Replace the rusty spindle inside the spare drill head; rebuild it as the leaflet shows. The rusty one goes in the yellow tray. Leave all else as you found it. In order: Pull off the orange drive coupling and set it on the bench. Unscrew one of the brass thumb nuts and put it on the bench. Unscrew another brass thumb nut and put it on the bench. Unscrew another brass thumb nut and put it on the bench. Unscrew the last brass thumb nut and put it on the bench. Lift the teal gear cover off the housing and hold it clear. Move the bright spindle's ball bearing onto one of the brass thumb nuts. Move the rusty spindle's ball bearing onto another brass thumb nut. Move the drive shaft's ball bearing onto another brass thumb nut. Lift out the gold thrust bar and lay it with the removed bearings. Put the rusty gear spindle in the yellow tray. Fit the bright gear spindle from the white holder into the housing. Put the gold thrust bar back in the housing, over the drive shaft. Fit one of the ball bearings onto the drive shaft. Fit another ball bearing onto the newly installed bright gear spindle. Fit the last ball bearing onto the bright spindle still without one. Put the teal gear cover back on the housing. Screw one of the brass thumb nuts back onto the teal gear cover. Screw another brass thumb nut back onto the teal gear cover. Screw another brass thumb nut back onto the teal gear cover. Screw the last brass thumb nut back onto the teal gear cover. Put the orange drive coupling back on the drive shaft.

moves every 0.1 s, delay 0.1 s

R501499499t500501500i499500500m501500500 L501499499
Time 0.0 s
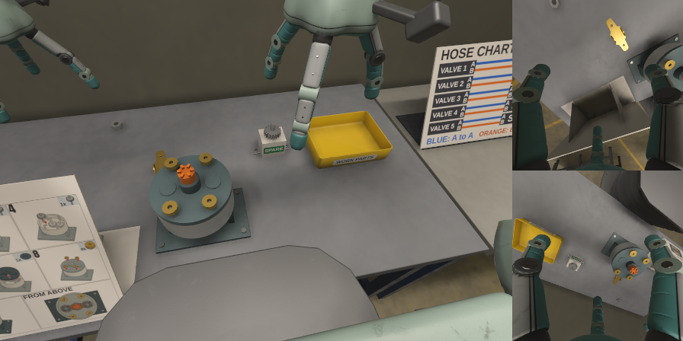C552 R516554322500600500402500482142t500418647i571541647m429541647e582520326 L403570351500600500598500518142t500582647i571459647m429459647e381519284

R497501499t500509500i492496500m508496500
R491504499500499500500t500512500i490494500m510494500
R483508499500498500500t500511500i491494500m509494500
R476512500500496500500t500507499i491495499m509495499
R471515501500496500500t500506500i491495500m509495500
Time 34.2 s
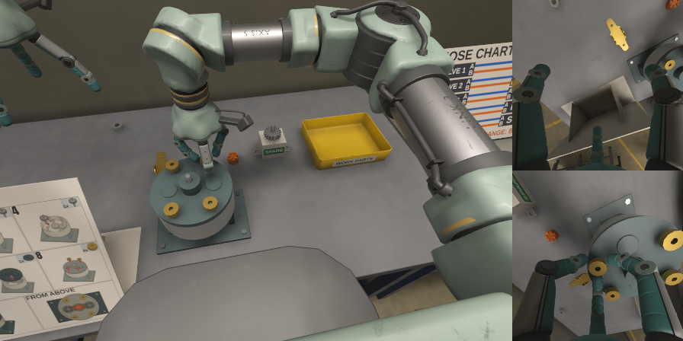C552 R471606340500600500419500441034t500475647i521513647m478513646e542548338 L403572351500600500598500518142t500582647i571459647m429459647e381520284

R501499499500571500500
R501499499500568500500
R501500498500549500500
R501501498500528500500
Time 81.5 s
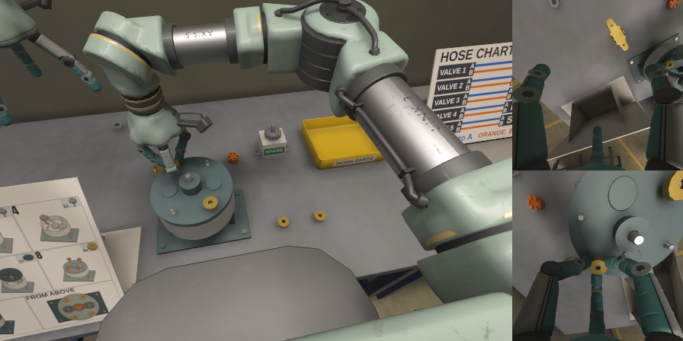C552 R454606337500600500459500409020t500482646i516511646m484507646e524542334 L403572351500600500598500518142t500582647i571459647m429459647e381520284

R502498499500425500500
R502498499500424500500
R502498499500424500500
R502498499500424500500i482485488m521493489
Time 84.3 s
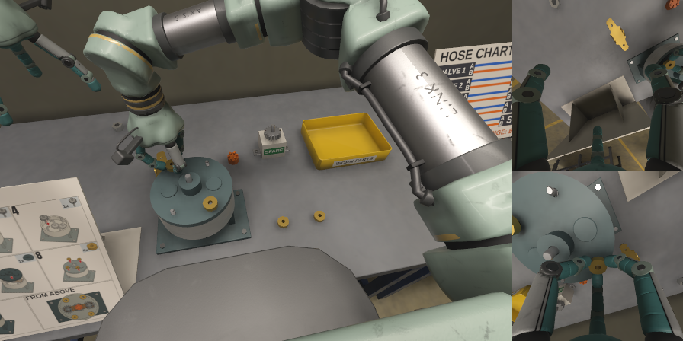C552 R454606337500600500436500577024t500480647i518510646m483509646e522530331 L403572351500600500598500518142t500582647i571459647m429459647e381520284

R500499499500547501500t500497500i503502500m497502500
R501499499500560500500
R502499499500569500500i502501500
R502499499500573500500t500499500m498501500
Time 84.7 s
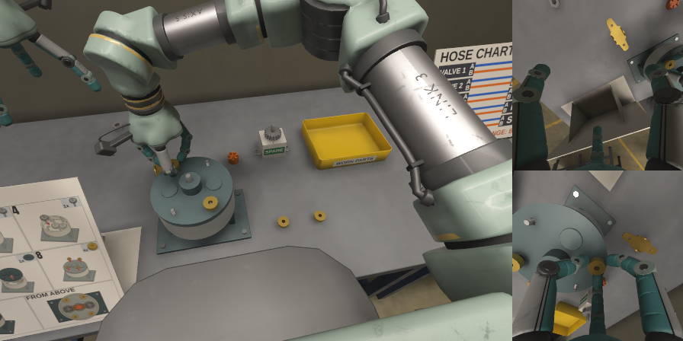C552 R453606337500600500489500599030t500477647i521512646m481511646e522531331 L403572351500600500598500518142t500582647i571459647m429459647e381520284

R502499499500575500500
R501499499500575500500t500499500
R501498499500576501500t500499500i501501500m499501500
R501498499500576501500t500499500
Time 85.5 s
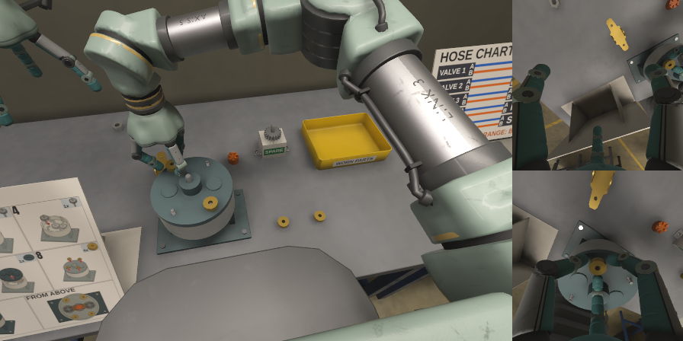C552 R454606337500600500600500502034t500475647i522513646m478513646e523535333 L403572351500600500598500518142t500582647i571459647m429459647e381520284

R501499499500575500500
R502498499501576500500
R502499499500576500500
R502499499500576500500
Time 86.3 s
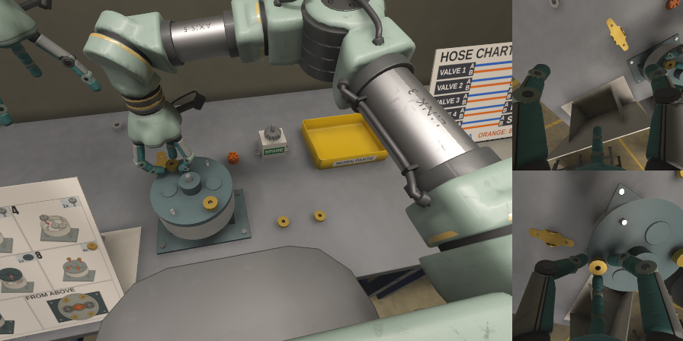C552 R454606337500600500492500400034t500475647i522513646m478513646e524541334 L403571351500600500598500518142t500582647i571459647m429459647e381520284

R501498499500575500500
R501499499500576500500
R501499499500576500500
R501499499500572500500
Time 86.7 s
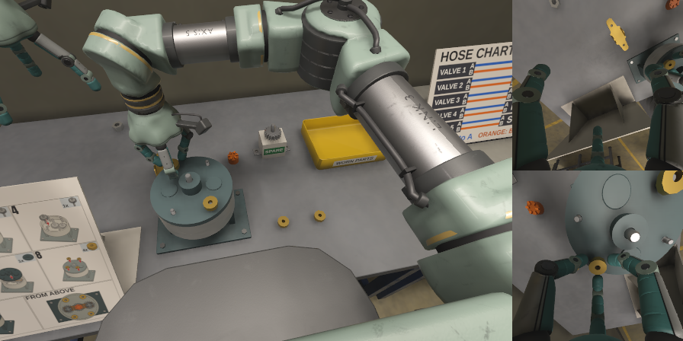C552 R453606337500600500421500439034t500475647i522513646m478513646e524544335 L403571351500600500598500518142t500582647i571459647m429459647e381520284

R502499499500552500500
R502498499500530500500
hold
hold
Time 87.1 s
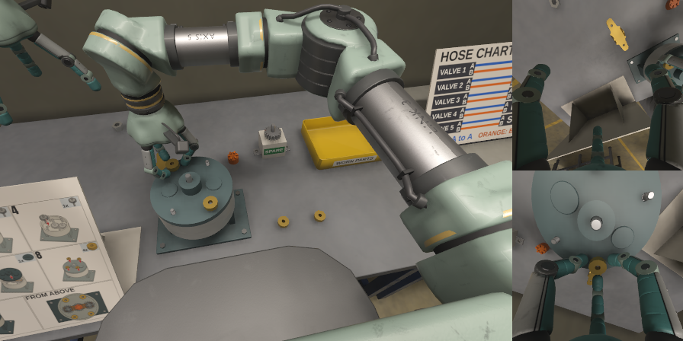C552 R454606337500600500402500480034t500475647i522513646m478513646e524547335 L403571351500600500598500518142t500582647i571459647m429459647e381520284

hold
hold
R501499499501498500500t500505500i496498500m504498500
R501499499501497500500
R501499499500492500500t500505500i496498500m504498500
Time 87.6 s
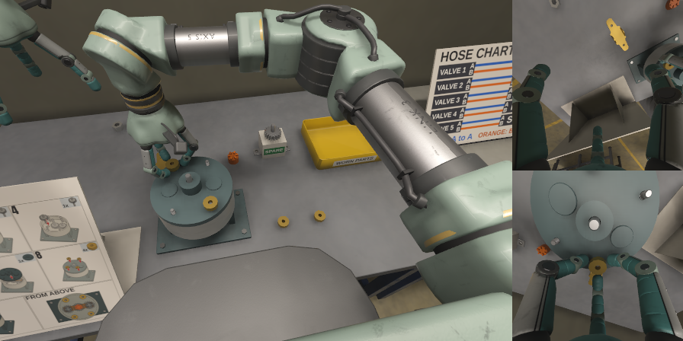C552 R454606337500600500402500480028t500479647i519511646m481511646e524546335 L403571351500600500598500518142t500582647i571459647m429459647e381520284

R501499499500486500500t500504500i496498500m504498500
R501499499500473500500t500503499i497498499m503498499
R501499499500460500500t500509496i489493495m510494495
R501499499500446500500t500514493i483489490m516490490
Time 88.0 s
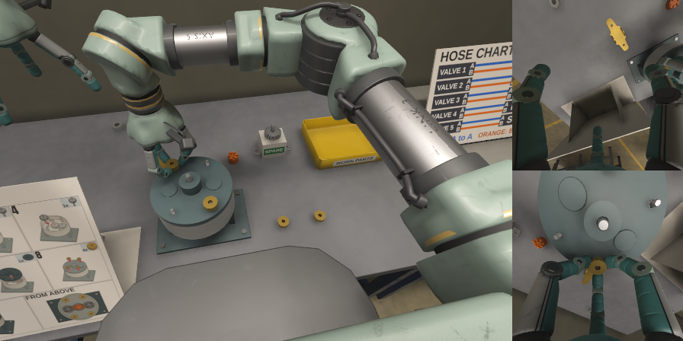C552 R453606337500600500410500456023t500481646i516511646m483510646e524545335 L403571351500600500598500518142t500582647i571459647m429459647e381520284

R501498499500436500500t500515492i483488489m517490490
R501498499500430500500t500514493i484488490m516491491
R501498499500427500500t500512494i487489492m514492493e499491498
R501498499500427500500t500513493i485488490m515491491
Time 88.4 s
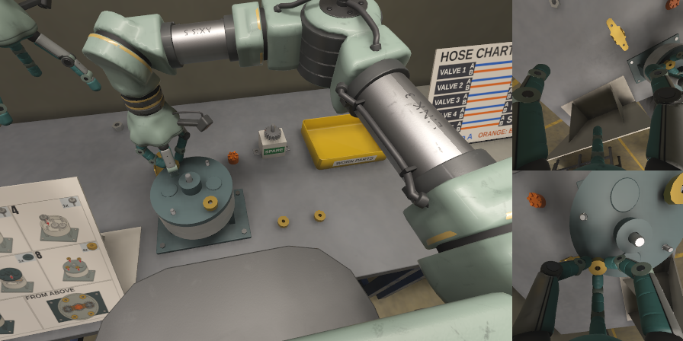C552 R453606337501600500462500408021t500482646i515511646m484509645e524541334 L403571351500600500598500518142t500582647i571459647m429459647e381520284

R501498499500427500500t500515493i483487489m517490490
R501498499500427500500
R501498500500426500500
R501498500500426500500i483486489m517489490
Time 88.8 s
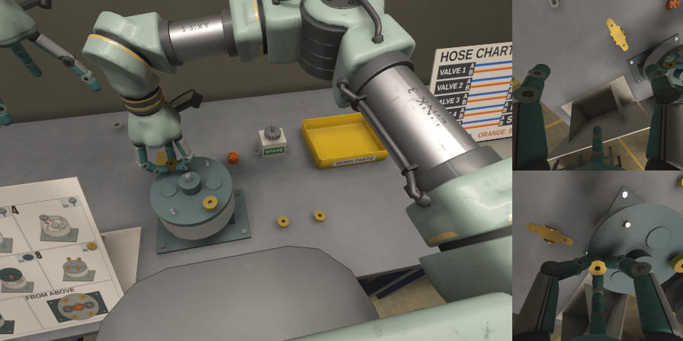C552 R453606337501600500541500409021t500482646i515511646m485510645e523538333 L403571351500600500598500518142t500582647i571459647m429459647e381520284

R501498500500426500500
R501498500500427500500
R501498500500427500500
R501498500500427500500
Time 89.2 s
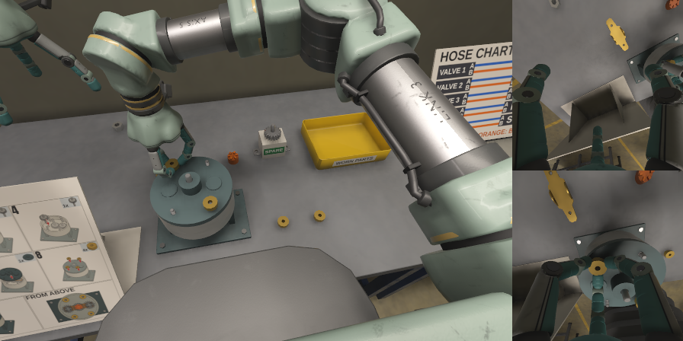C552 R453606337501600500594500467021t500482646i515510646m485510645e523535333 L403571351500600500598500518142t500582647i571459647m429459647e381520284

R501498499500426500500
R501498499500426500500
R501498499500426500500
R501498499500426500500
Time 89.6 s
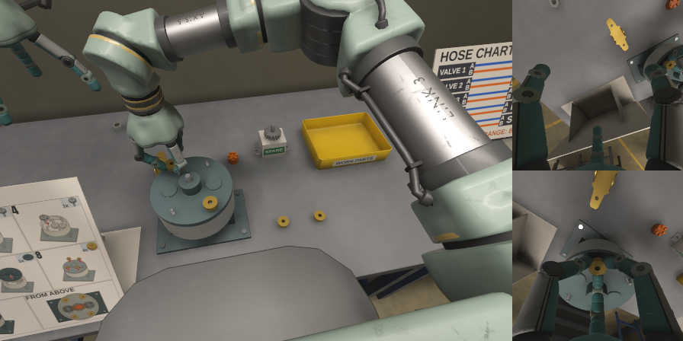C552 R454606337500600500589500546021t500482646i515510646m484509645e522533332 L403571351500600500598500518142t500582647i571459647m429459647e381520284

R501498499500426500500
R501498499500427500500t500515492i484485489
R501498499500427500500
R501498499500427500500e498501500
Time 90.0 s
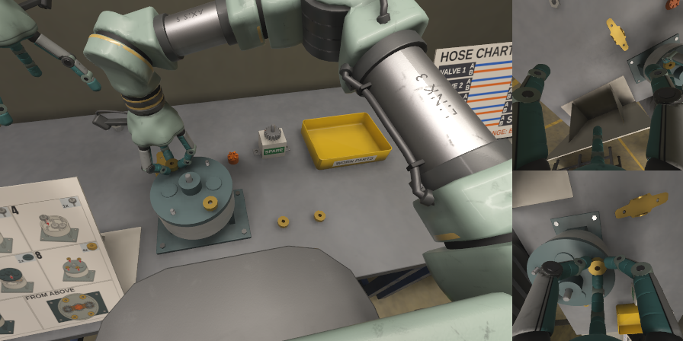C552 R454606337500600500528500596021t500482646i515510646m484509645e522531331 L403571351500600500598500518142t500582647i571459647m429459647e381520284

R501498499500426500500
R501498499500426500500
R501498499500430500500
R501498499500449500500
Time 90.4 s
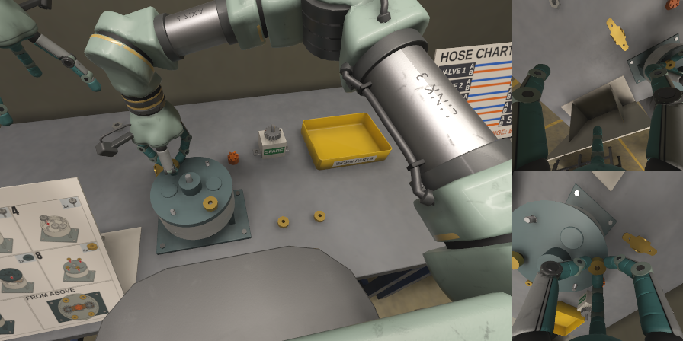C552 R454606337500600500450500587021t500481646i516510646m485509645e522531331 L403572351500600500598500518142t500582647i571459647m429459647e381520284

R501498499500471500500
Rt500514493i487487491m514492492
Rt500511495i490489493m510494494
hold
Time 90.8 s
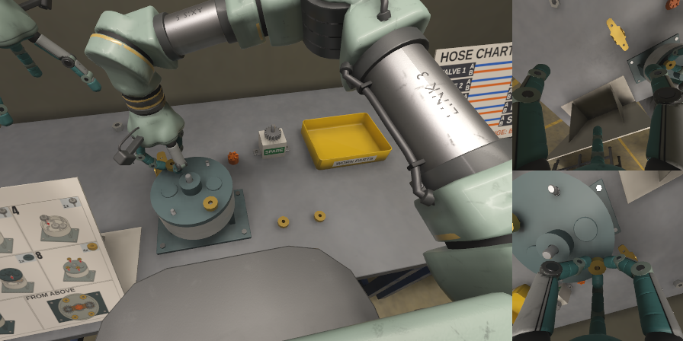C552 R454606337500600500430500571021t500481646i516509646m485509645e522530331 L403572351500600500598500518142t500582647i571459647m429459647e381520284

Rm510493495
R501499498500501500500t500506498i495494497m505496498
R501499498500504500500t500501500i499500500m501500500
R501499498500512500500t500499500i501501500m499501500
R501499498500522500500t500497500i502501500m498501500
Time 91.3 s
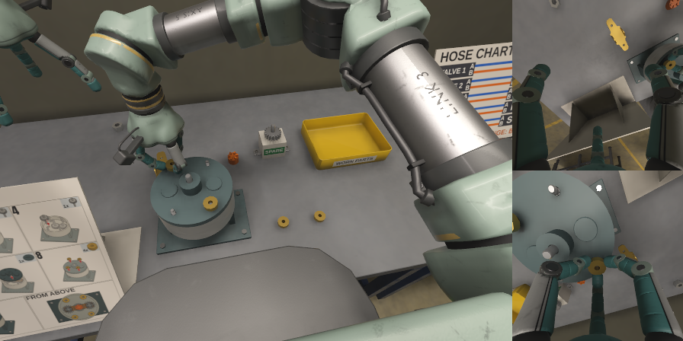C552 R453606337500600500432500573023t500480646i517510646m484510646e522530331 L403572351500600500598500518142t500582647i571459647m429459647e381520284

R501499499500537500500t500497499i503501499m498501499
R502499499500553500500i502501500
R502499499500565500500t500499500m499500500
R502499499500572500500m499500500
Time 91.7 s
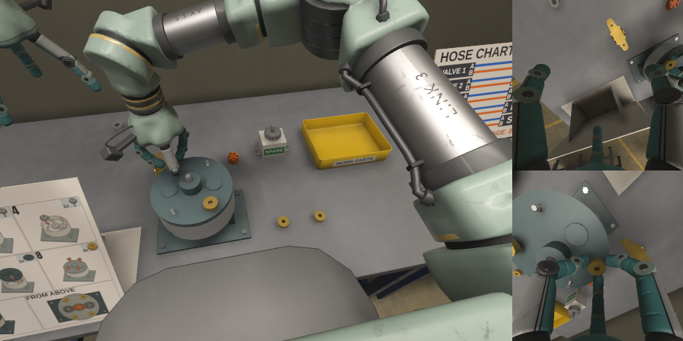C552 R453606337500600500468500595029t500477646i519511646m481512645e522531331 L403572351500600500598500518142t500582647i571459647m429459647e381520284

R502499499500575500500t500499501i501501501m498500501
R502499499500575500500i502501501m498501501
R501499499500575500500t500499500m498501501e500508502
R501498499501575500500t500499500
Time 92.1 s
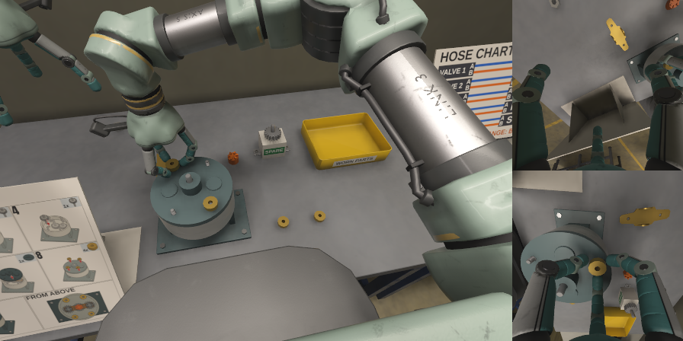C552 R454606337500600500547500588032t500476647i521512647m480512646e522532332 L403572351500600500598500518142t500582647i571459647m429459647e381520284

R501498499501576500500
R502498499500576500500
R502499499500576500500m499500500
R501499499500575501500e501511503
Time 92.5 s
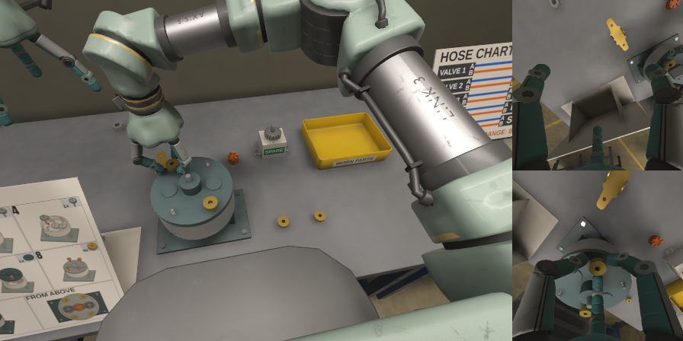C552 R454606337500600500597500525033t500475647i521512647m479512646e523534332 L403572351500600500598500518142t500582647i571459647m429459647e381520284

R501499499500575500500
R501499499500575500500
R501498499500576500500
R502499499501576500500
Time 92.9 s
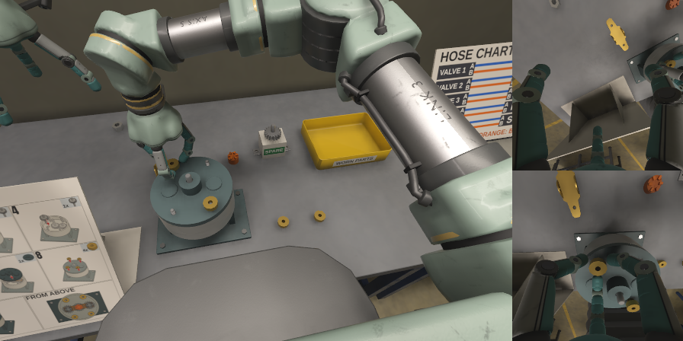C552 R453606337500600500584500445034t500475647i521512647m478512646e523536333 L403572351500600500598500518142t500582647i571459647m429459647e381520284

R502499499501575500500
R502499499500575500500e500514503
R501498499500575500500
R501499499500576500500
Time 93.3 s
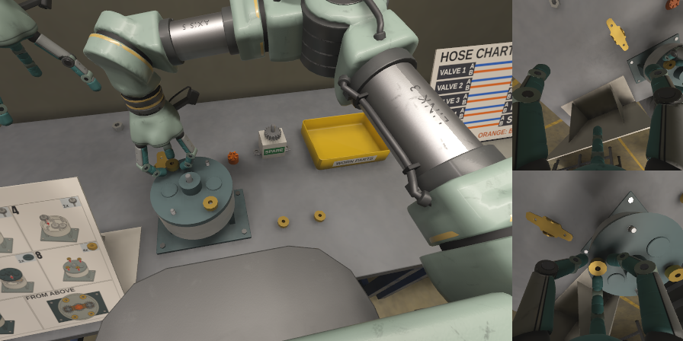C552 R454606337500600500516500401034t500475647i521512647m478512646e524540334 L403572351500600500598500518142t500582647i571459647m429459647e381520284

R501499499500576500500
R501499499500575500500
R501499498500575500500
R501499498500575500500
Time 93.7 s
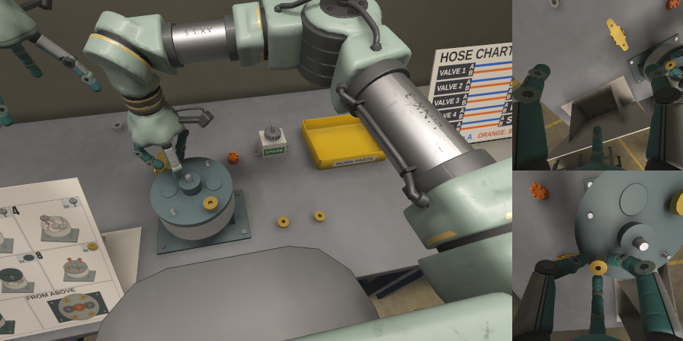C552 R454606337500600500437500422034t500475647i521512647m478512646e524544334 L403572351500600500598500518142t500582647i571459647m429459647e381520284

R501499499501563500500
R502499499500541500500
hold
hold
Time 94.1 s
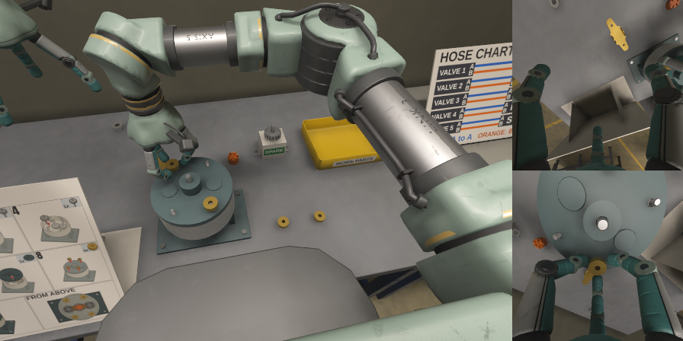C552 R454606337500600500403500475034t500475647i521512647m478512646e524546335 L403572351500600500598500518142t500582647i571459647m429459647e381520284

hold
hold
R501498499501499500500t500504500i496498500m503498500
R501498499501497500500t500505500i495498500m504498500
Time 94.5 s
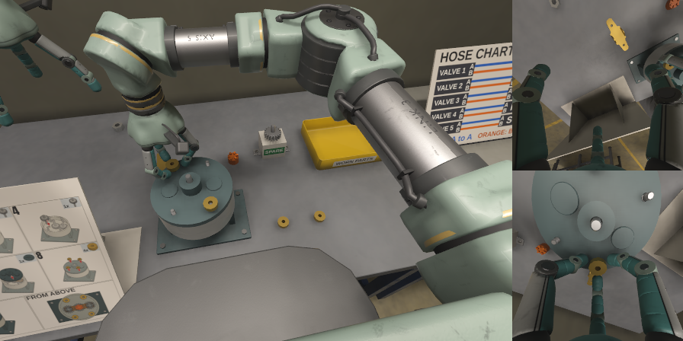C552 R454606337500600500402500478032t500476647i521512647m479512646e524546335 L403572351500600500598500518142t500582647i571459647m429459647e381520284

R501498499501492500500t500505500i495497500m504498500
R501499499500486501500t500504500m504498500
R501499499500473501500t500503499i496497498m503498499
R501499499500460500500t500507497i491494495m508496496
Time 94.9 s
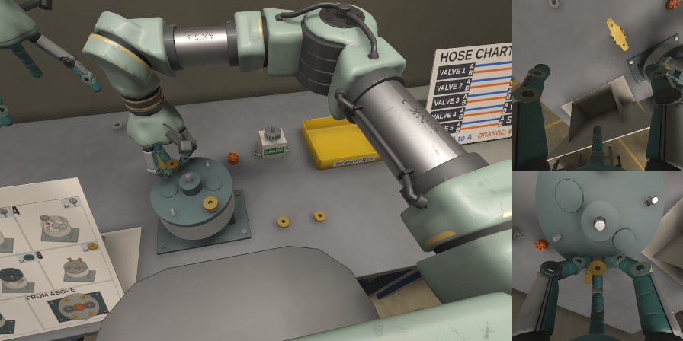C552 R454606337500600500406500465024t500480647i517510647m482510647e524546335 L403572351500600500598500518142t500582647i571459647m429459647e381520284

R501499499500446500500t500511494i486492492m512494493
R501499499500436500500t500512494i485491492m514493493
R501498499500431500500i486492492
R501498499500428500500i485491492m514493493e498493498
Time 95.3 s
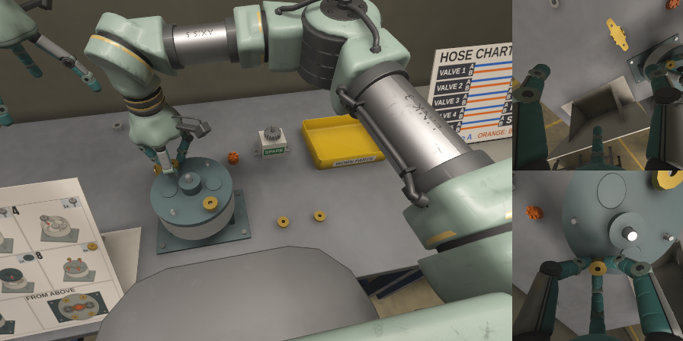C552 R454607337500600500446500416022t500481646i516510646m483509645e524542334 L403572351500600500598500518142t500582647i571459647m429459647e381520284

R501498499500427500500t500513494i483489490m516492491
R501498499500427500500t500515493i481488489m518491490
R501498499500427500500t500516492i481488488m519490489
R501498499500427500500
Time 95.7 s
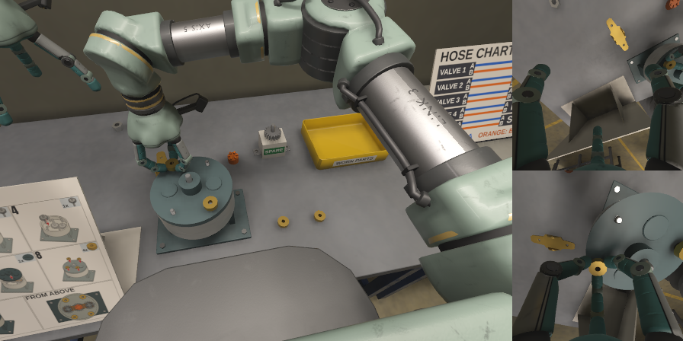C552 R454606337500600500523500403021t500481646i516509646m484509645e524539333 L403571351500600500598500518142t500582647i571459647m429459647e381520284

R501498499500427500500
R501498499500427500500
R501498499500427500500
R501498499500426500500
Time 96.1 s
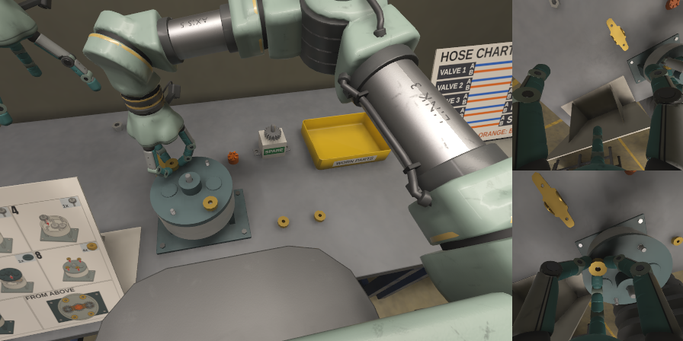C552 R453606337500600500586500449021t500482646i515510646m483509645e523536333 L403571351500600500598500518142t500582647i571459647m429459647e381520284

R501498499500426500500
R501498499500427500500
R502498499500427500500
R502498499500427500500
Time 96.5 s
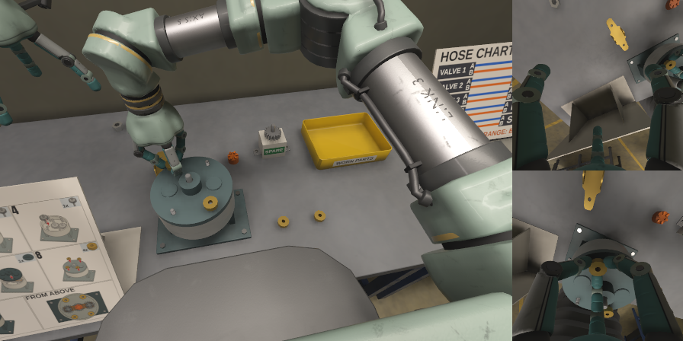C552 R453606337501600500596499528021t500482646i515510646m483509645e522533332 L403571351500600500598500518142t500582647i571459647m429459647e381520284

R502498499500427500500
R502498499500427500500
R502498499500427500500
R501498499500427500500i482487488m520492489
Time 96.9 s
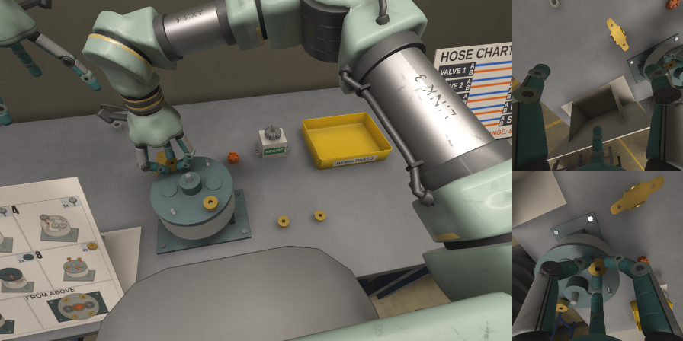C552 R454606337500600500546500589021t500481646i515510646m483508645e522531331 L403571351500600500598500518142t500582647i571459647m429459647e381520284

R501498500500426500500
R501498500500426500500
R501498500500427500500
R501499500500431500500
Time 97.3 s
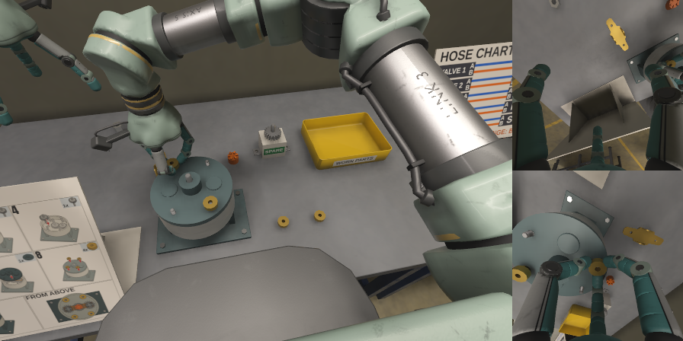C552 R454606337500600500468500595021t500481646i516508646m484510645e522530331 L403571351500600500598500518142t500582647i571459647m429459647e381520284

R501499500500449500500
Ri480490488m518489489
R501498499500488500500
hold
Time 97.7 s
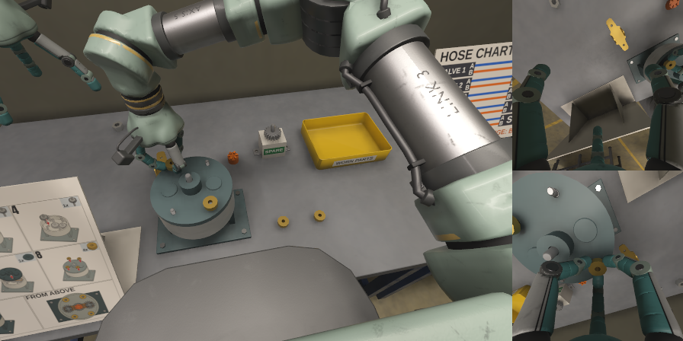C552 R454606337500600500430500572021t500481646i516508646m484510645e522529331 L403571351500600500598500518142t500582647i571459647m429459647e381520284

hold
hold
R501499500500503500500t500508496i489495495m509494495
R501499500500507500500t500499500i499500500m501500500
R501499499500518500500t500499500i501501500m499501500
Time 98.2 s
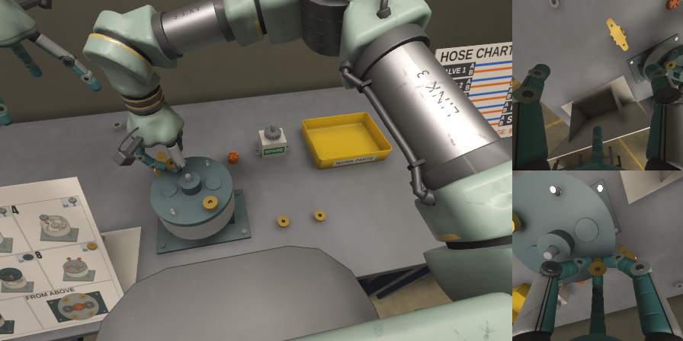C552 R453606337500600500431500572022t500480646i517508646m484509645e522529331 L403571351500600500598500518142t500582647i571459647m429459647e381520284

R501499499500529500500t500498500i502502500m498501500
R502499499500546500500t500498500i502502500m497501500e501506502
R502499499500560501500
R502499499500569501500i502502500
